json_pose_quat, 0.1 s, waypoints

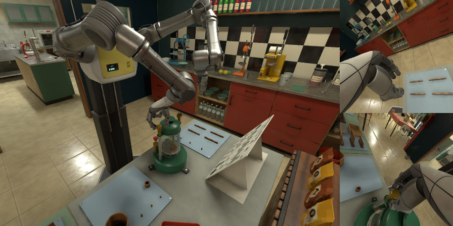R 525 -73 285, 1 2 -100, -79 -62 -2, 32, tips 15 27 135, 26 74 135, 6 75 136, -11 43 71. L 523 292 352, 0 0 -100, 42 -91 0, 33, tips 14 -26 134, 25 -75 136, 7 -75 135, -11 -44 72. Base. Camera 980 -506 700, -59 65 -48, 74 67 0
{"right": {"position": [0.525, -0.073, 0.285], "rotation": [0.009, -0.899, 0.439, 0.000], "gripper": 0.032, "thumb": [0.015, 0.027, 0.135], "index": [0.026, 0.074, 0.135], "middle": [0.006, 0.075, 0.136], "ring": [-0.011, 0.043, 0.071]}, "left": {"position": [0.523, 0.292, 0.352], "rotation": [0.002, -0.976, -0.216, 0.000], "gripper": 0.033, "thumb": [0.014, -0.026, 0.134], "index": [0.025, -0.075, 0.136], "middle": [0.007, -0.075, 0.135], "ring": [-0.011, -0.044, 0.072]}, "base": [0.000, 0.000, 0.000]}

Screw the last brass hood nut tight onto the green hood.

{"right": {"position": [0.524, -0.072, 0.285], "rotation": [0.001, -0.974, 0.225, -0.002], "gripper": 0.031, "thumb": [0.015, 0.027, 0.134]}, "left": {"position": [0.523, 0.291, 0.353], "thumb": [0.014, -0.025, 0.134], "index": [0.025, -0.076, 0.136], "middle": [0.007, -0.074, 0.135]}}
